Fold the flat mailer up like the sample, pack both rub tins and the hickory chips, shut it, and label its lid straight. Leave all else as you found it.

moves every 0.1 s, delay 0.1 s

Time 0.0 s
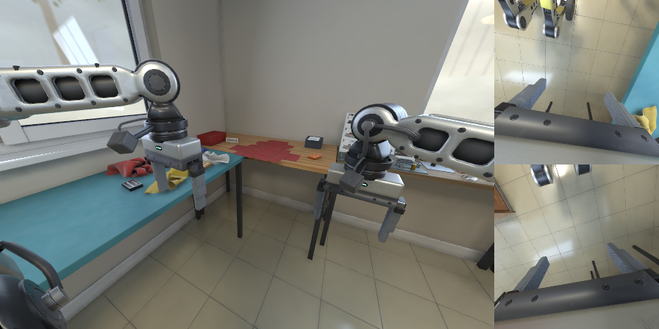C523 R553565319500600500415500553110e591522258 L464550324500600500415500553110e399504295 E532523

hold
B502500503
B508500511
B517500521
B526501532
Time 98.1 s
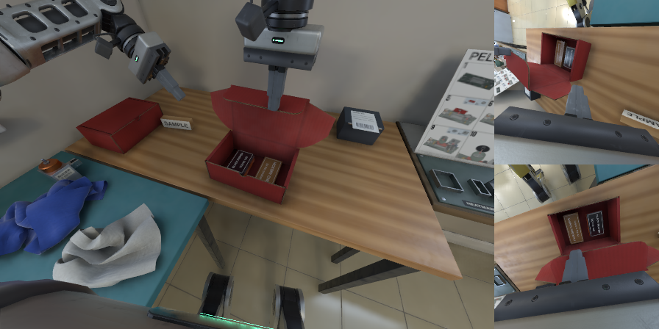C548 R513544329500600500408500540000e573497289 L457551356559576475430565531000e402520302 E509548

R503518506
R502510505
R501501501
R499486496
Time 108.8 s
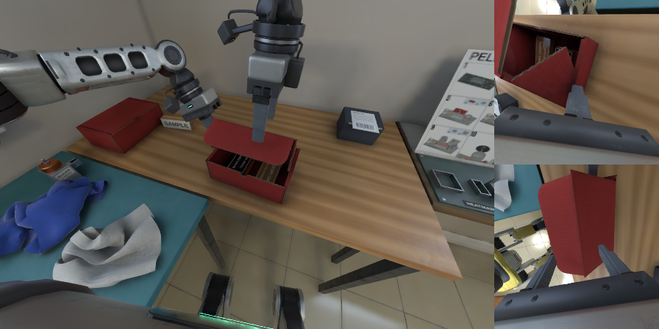C548 R507550320496600492536509593080e571492287 L480578345543588481419547535000e405524304 E509548

R493515504 L502503499
hold
hold
R500500500500500500500
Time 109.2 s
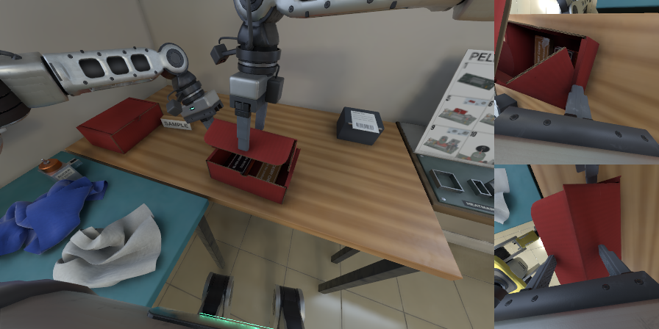C548 R502557322496599490540511591080e566496290 L480579345543588481419547535000e406525305 E509548

hold
R500501501
R500504501
R500508499
R498512495502500499500
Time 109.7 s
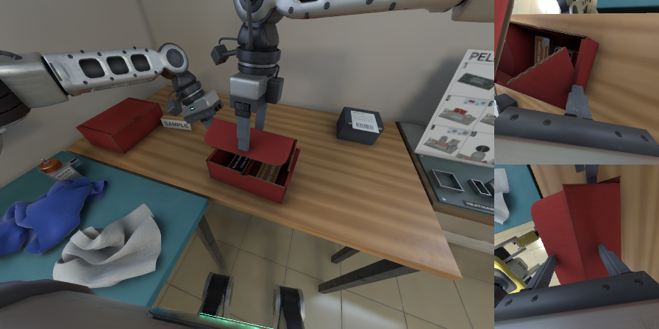C548 R502557322496599490540511591080e566496290 L480579345543588481419547535000e406525305 E509548

R497513492503500498500
R497508494502500499500
hold
hold
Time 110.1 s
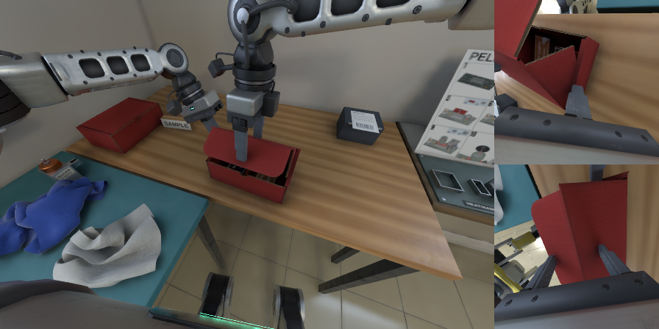C548 R501562320497600493540507591080e566496291 L480579345543588481419547535000e406525305 E509548

R501503503507499497468
R503506507514499494500
R503506507516500493500
R503506507516500493500
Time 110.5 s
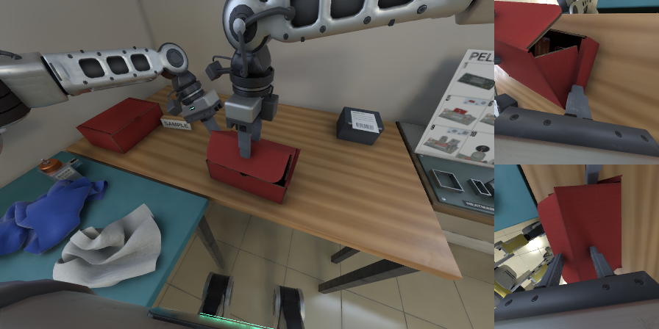C548 R502563321502600504540495592049e565493289 L480579345543588481419547535000e406525305 E509548

R502506505515500494500e487484492
R501506502513500494500
R500508500512500494500
R499510498511500495500
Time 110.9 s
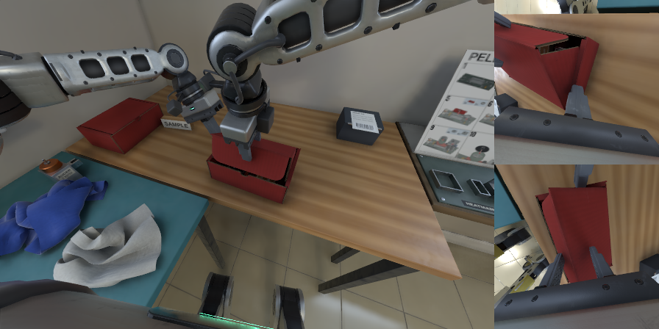C548 R502565322511596526538472588049e560487286 L481579345543588481419547535000e406525305 E509548

R499511498510500496500
R499510498507500497500
R499509497498500501500
R499507497488500505500
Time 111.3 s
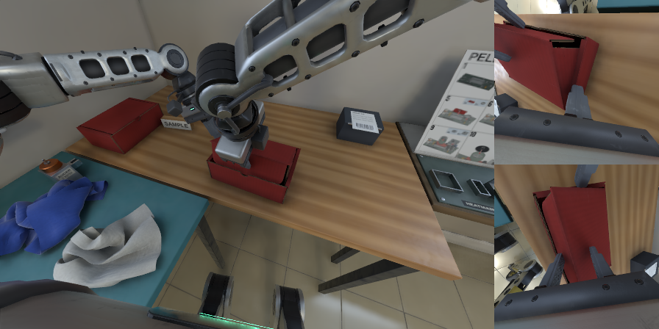C548 R502570321517590539536457583049e553484284 L481579345543588481419547535000e406525305 E509548

R499508496483500507500
R498509495483500507500
R498510496484500507500
R499511497484500507500
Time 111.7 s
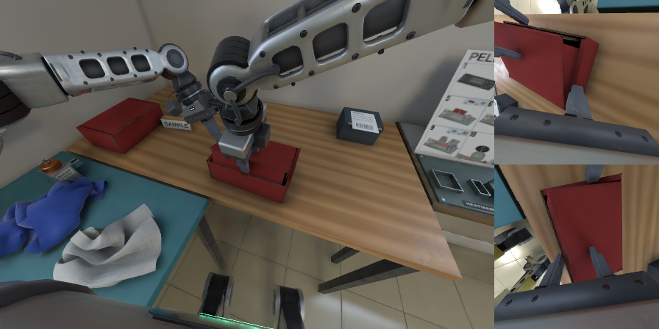C548 R501572319509597520539478589049e560491288 L481579345543588481419547535000e406525305 E509548

R499510498487500506500
R499509499490500504500
R499509499494500502500
R500508499
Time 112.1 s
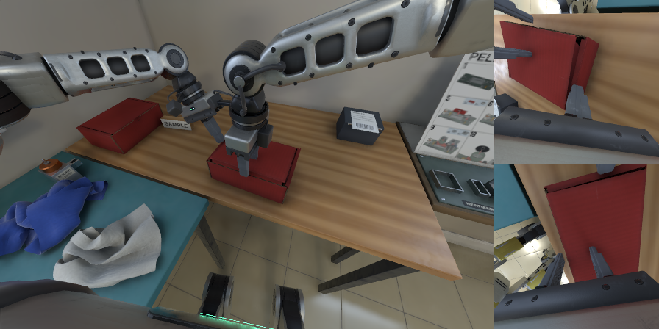C548 R501576318501600502540498592048e564499292 L481579345543588481419547535000e405525305 E509548

R500505499
hold
hold
R500494500499500500479 L499495500
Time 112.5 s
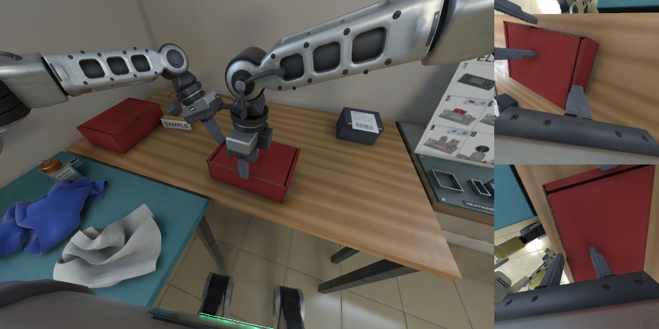C548 R501578318500600501540499592049e564500293 L481579345543588481419547535000e406525305 E509548

R500484500 L499487500
R500466500 L500484500
R502453500 L500486500
R511451504503500499500e509476485 L501488501501500501500
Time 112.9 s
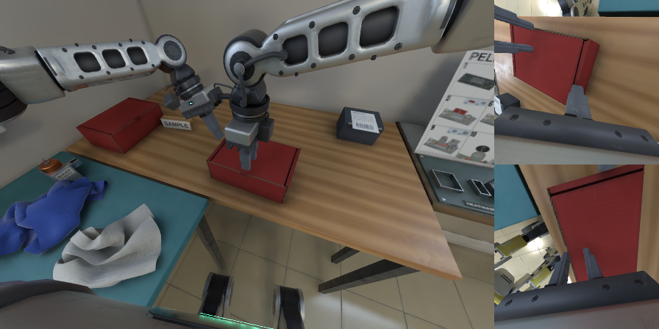C548 R501570318500600500540500592028e565497291 L480575345543588481419547535000e405523304 E509548

R522457508506500498500e515476483 L501489501502500502500e502490500
R536472512508499497500e524483483 L501490501503500504500
R547489517511499495500 L502489502504499505500
R552500519513499495500 L503490503504499505500
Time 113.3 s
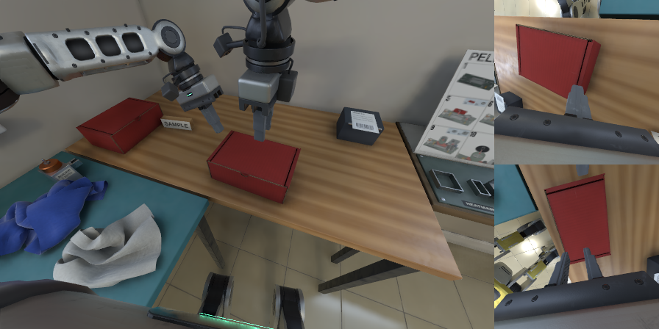C548 R510552322503600508539491592028e572487284 L481569345540590484417543536000e406519305 E509548

R552504519513499495500 L502491503505500506500
R552505518513499494500 L502491502505500506500
R552505518513499494500 L502492503505499506500
R552505518513499495500e530503481 L502492503505499506500
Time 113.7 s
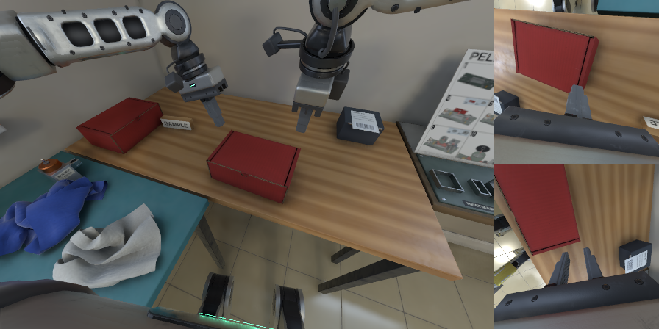C548 R534553330511595528536470588028e587487276 L482565346532594491414533538000e409515305 E509548

R552505519513499495500e529504480 L503493503505500506500
R552504518513499494500 L502493503505500507500
R552504518513499494500 L502493503505499507500
R552504518513499495500e531523481 L502493503505499506500
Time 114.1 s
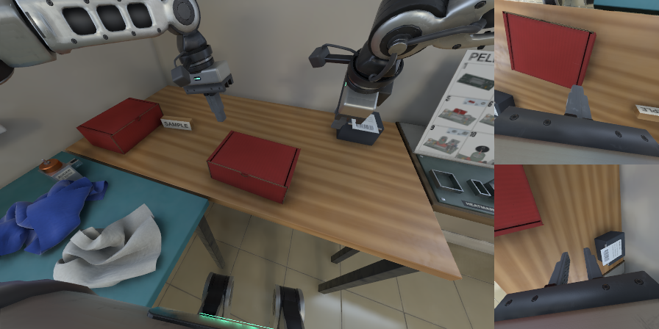C548 R557555338517587547532450581028e601489268 L483562348523597498411522540000e412511306 E509548

R551505518513499495500e531528482 L502493502505500506500
R551508518513499495500e529532482 L503493502505500506500
R547512516512499495500e525532483 L503493503505499506500
R535525512509500496500e518534491 L502494503505499506500
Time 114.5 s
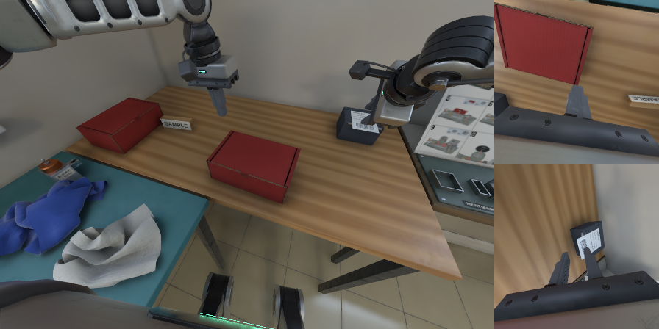C548 R580558346522574563526433570028e615501259 L484558349513599506409510540000e416507306 E509548

R521533507506500497500 L501494503505500506500
R509523503 L501496502
R502507501 L500499500501500501500
hold
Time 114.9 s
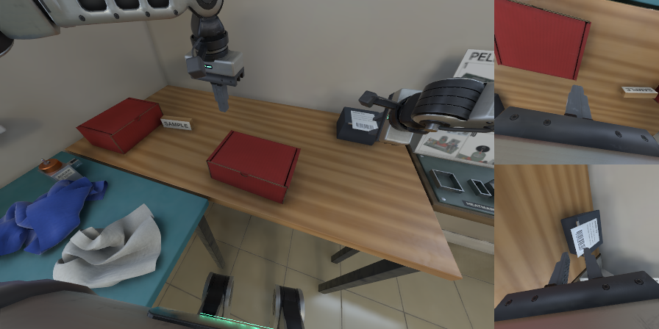C548 R591569350525567570523426563028e620512257 L484556350506599513408500540000e419504307 E509548

L500500500
R501502502
R506511515
R510520527
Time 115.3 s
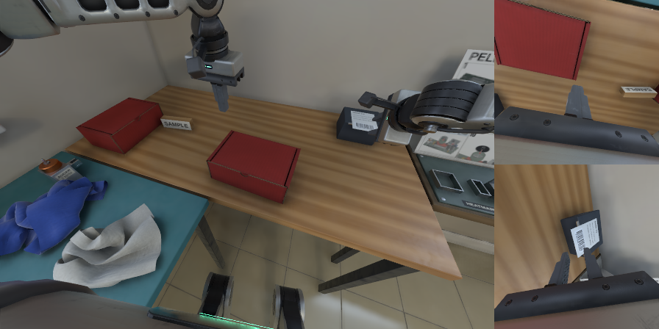C548 R591569350525567570523426563028e620512257 L484556350505599513408500540000e419503307 E509548

R509520526
R506515518
R503508509
hold
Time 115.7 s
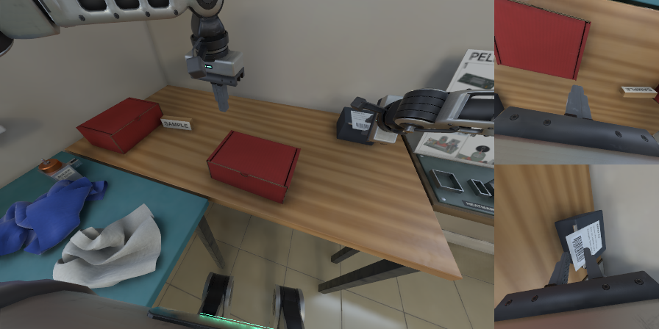C548 R595577360525567570523426563028e617516264 L484556350505599513408500540000e419503307 E509548

hold
hold
R500500500500500500472
hold
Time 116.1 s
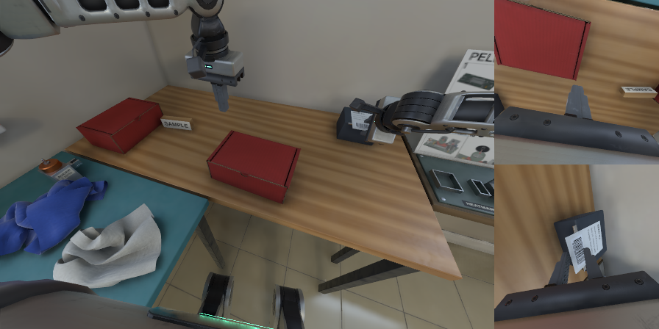C548 R595578361525567570523426563028e616516265 L484556350506599513408500540000e419503307 E509548

hold
hold
R501500502
R501485502
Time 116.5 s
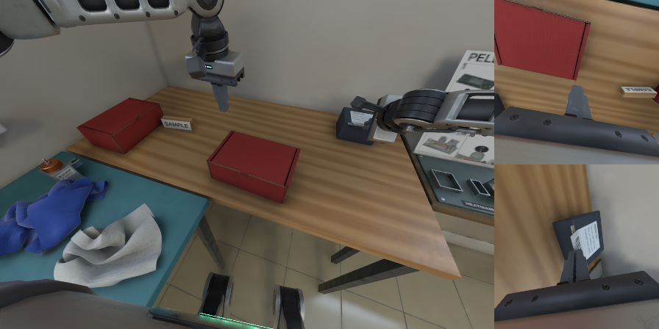C548 R595575361526566571522425562002e617516265 L485556350506599513408500540000e419504307 E509548

R498470499e499482494
R494453497
R481455492
R467467488500501500500 L501500500
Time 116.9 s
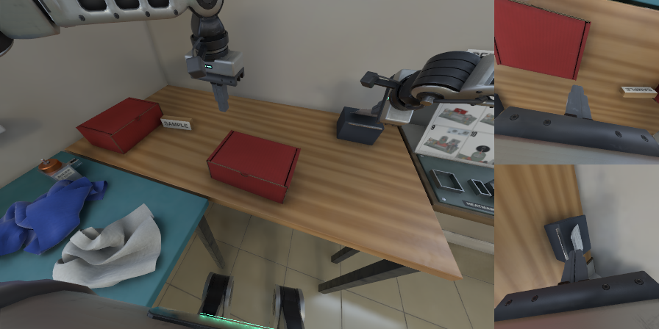C548 R593560360525567570523425563000e616509262 L484556350506599513408500540000e419504307 E509548

R456482486
R452492484500501500500
R451496482500502500500e480485518
R450497482e475484520
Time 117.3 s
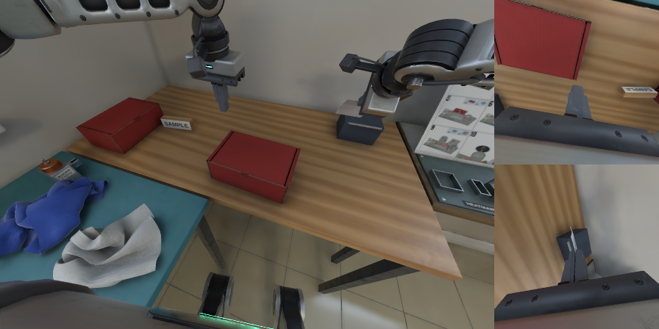C548 R573553353526567570524426562000e612503266 L485556350505599513408500540000e419504307 E509548

R449498483e473486521
R450499483499501500500e470488522
R450498482e467488521
R450499482500501500500e464490521
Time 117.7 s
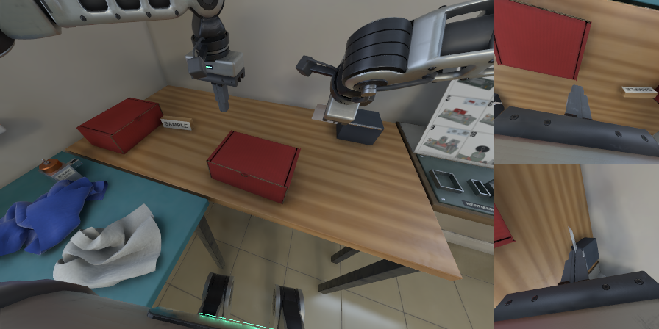C548 R551552345528567569525426562000e599497275 L485556350505599513408500540000e419503307 E509548

R450500483e461492520
R450501483500501501500e457494519
R450501482e455495516 L501500500
R449501482500501500500
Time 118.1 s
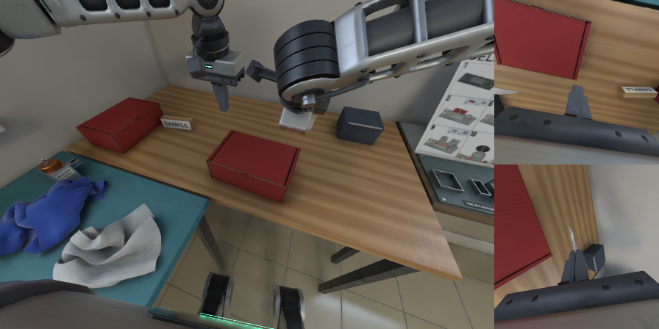C548 R528552337528567569526426562000e582493284 L485556350505599513408500540000e419504307 E509548

R450501483
R451501483
R463500487 L500500501500499500500
R483500494
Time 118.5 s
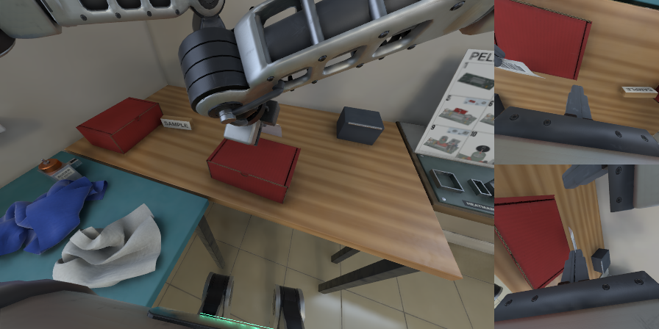C548 R506552329529567568526426561000e561492289 L485556350505599513408500540000e420503307 E509548

hold
hold
hold
R500511498 L510502498499500500500
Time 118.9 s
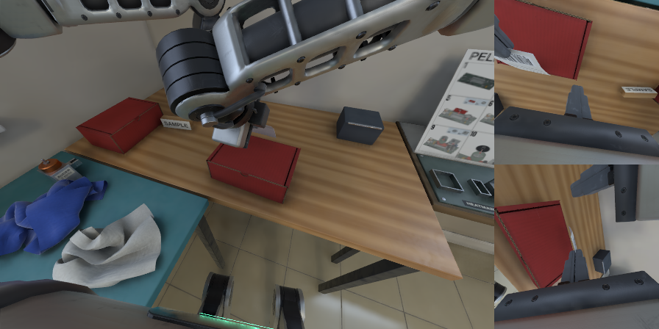C548 R504552329529567568526426561000e556492289 L485556350505599513408500539000e420503307 E509548

R498522495500501500500 L520504497498500501500e518497505
R496525491 L524505497498500501500e522497506
R494523487 L523504497498500501500e521498505
R494522485 L522505496498501501500
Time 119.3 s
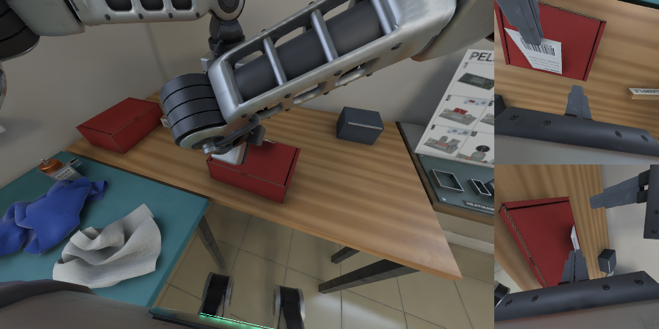C548 R503561326530567568527426561000e554495291 L493558349504599510408500539000e426503309 E509548

R494522486 L523505496498500501500
R495523490 L523504497498500500500
R497521493 L522506496498500500500
R498512496 L519518491
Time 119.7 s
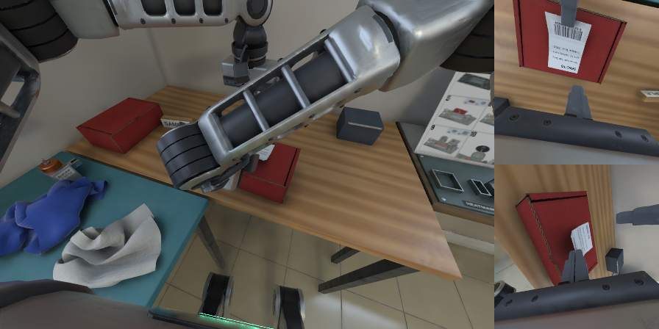C548 R501571321530567568527425561000e548500293 L503560348503600507408500540000e436504311 E509548

R499504498 L516529486
L511533487
L507531492e505509503
L503525497e503507502
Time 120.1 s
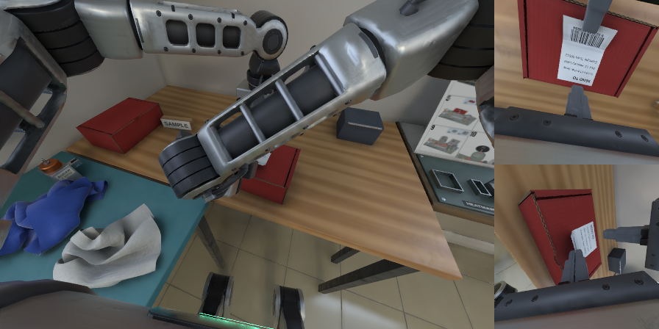C548 R501573320530567568527425561000e546502293 L510572342503600506408500539000e441508313 E509548

L501516499
L500508499
hold
hold
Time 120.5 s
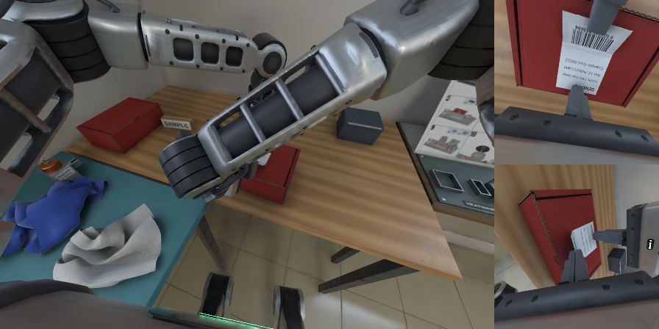C548 R501573320530567568527425561000e547502293 L510578342503600507408500539000e442511314 E509548

R500500500499500500513
hold
hold
hold
R496499491
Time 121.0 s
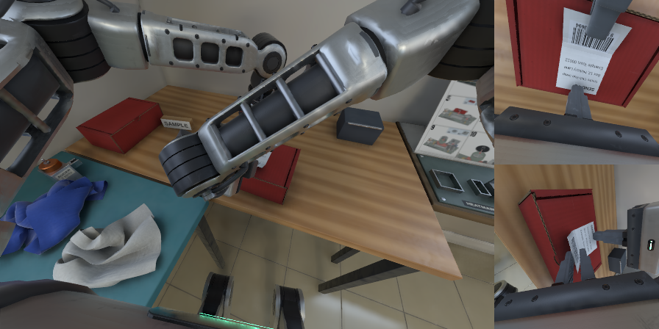C548 R501573320530567568527426562013e547502294 L510578342503600507408500539000e442511314 E509548

R489499475
R487508468
R494524478
R502531491500500500500
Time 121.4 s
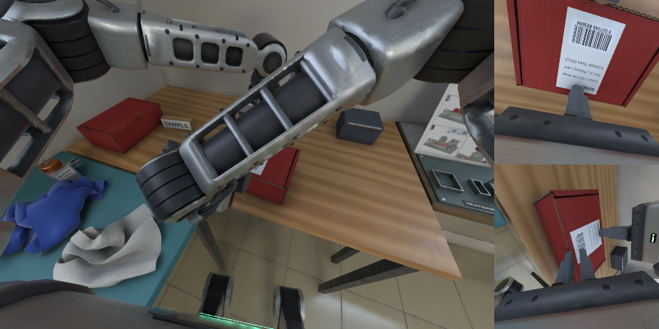C548 R497574311530567568527426562013e541503293 L510578342503600506408501539000e442511314 E509548

R506527502
R506517506 L497503496
L493503486
R502503503 L489504476
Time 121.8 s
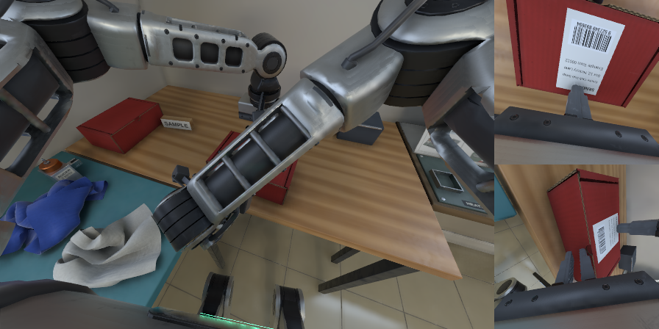C548 R498585310530567568527426561013e538509294 L510578341503600507408501539000e441510314 E509548

L487504472
R501501503 L486504470
L487503471
L487503472e488494496
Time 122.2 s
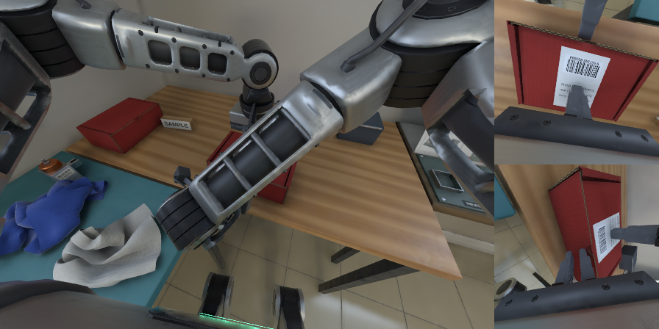C548 R498585310530567568527426562013e538509294 L505578331504600507408501539000e434509313 E509548

L487503473e490494496
L490502479
L495502489
hold
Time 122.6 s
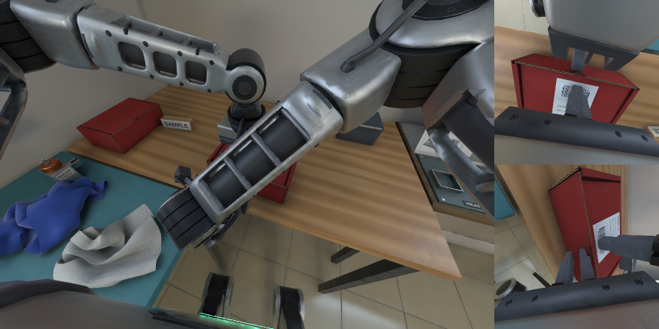C548 R499585310530567568527426562013e539509295 L500579320504600507408500539000e429506311 E509548

hold
hold
R503490493499500501540 L497485501500500501540
R507480486498500501540 L492470502500500500540
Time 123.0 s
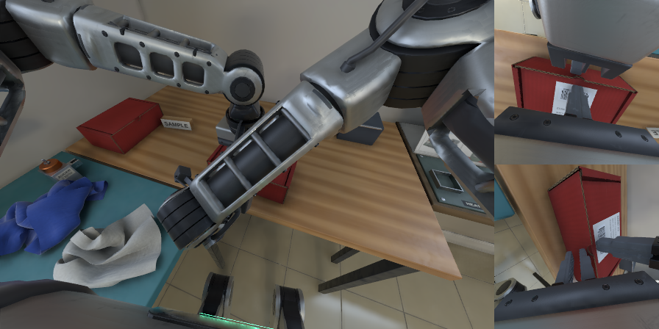C548 R499585310530567568527426562013e539509294 L500578319503600506408500539000e428506311 E509548

R516476484496500502540 L481467506501500499540
R524477486494500502511 L469474510502500499526
R528477488494500502500 L463479512503500499500e463495482
R529478488494500502500 L460482511503500499500e462497479
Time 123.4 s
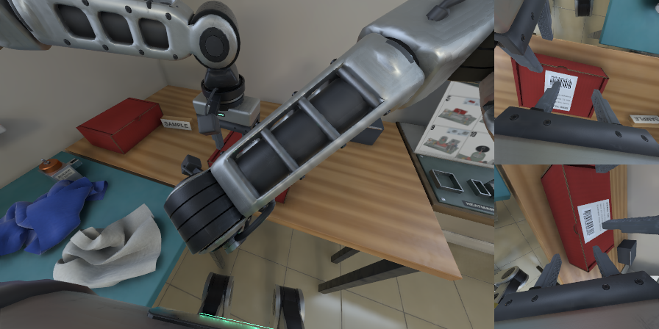C548 R507574303527573563529431567060e549502294 L490565322504599509408500539060e419503306 E509548

R529478488494500503500 L459484511503500499500e463503479
R529478489494500503500 L459485512503500499500e465505478
R529479489494500502500 L461485512503500499500
R526481490494500501500 L464486510503500499500
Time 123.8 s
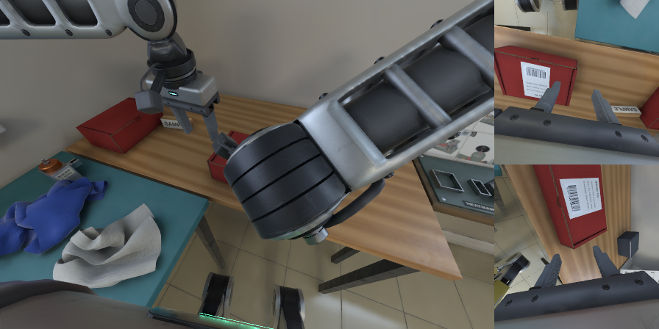C548 R520564298523579556532439573060e568496290 L471558327507599514408501540060e402503296 E509548

R516489494496501501500 L478491506
hold
hold
hold
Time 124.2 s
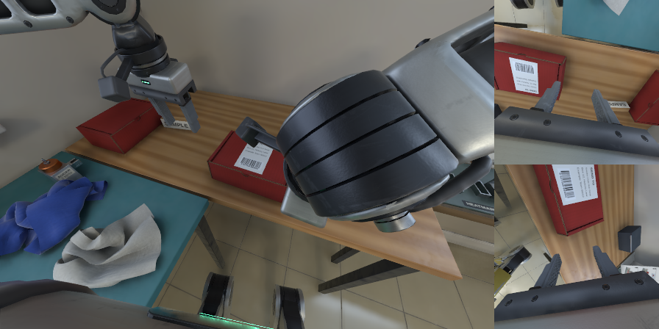C548 R526560296522582552533443575060e580494286 L464555329507598516408501540060e394505290 E509548

hold
hold
hold
hold
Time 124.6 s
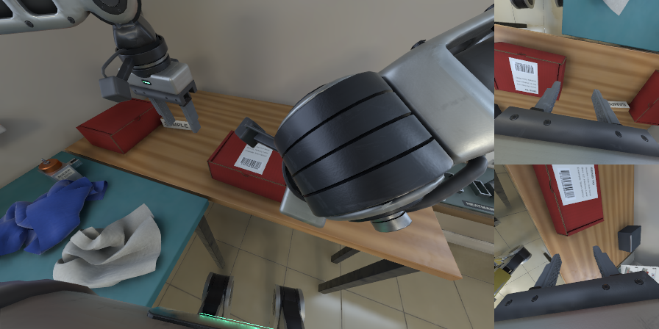C548 R526560296523582552533443575060e580494286 L464555329507598516408500540060e394505290 E509548

hold
hold
hold
hold
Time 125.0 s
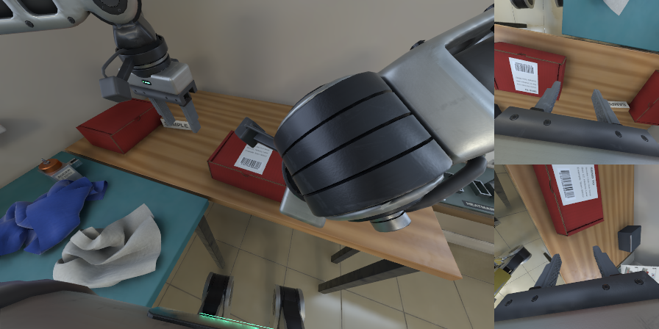C548 R526560296523582552533443575060e579494286 L464555329507598516408500540060e394505290 E509548

done
